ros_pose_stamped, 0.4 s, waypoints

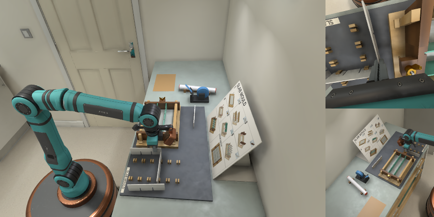R 626 -199 52, 0 0 -100, 24 97 0, 2. Camera 593 -861 845, 10 77 -63, 98 -19 -7
pose: {position: {x: 0.6260, y: -0.1990, z: 0.0519}, orientation: {x: -0.123, y: -0.992, z: -0.001, w: 0.000}}
gripper: {position: 0.0019}

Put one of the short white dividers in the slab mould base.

pose: {position: {x: 0.6329, y: -0.1888, z: 0.1369}, orientation: {x: -0.128, y: -0.992, z: -0.001, w: 0.001}}
gripper: {position: 0.0000}
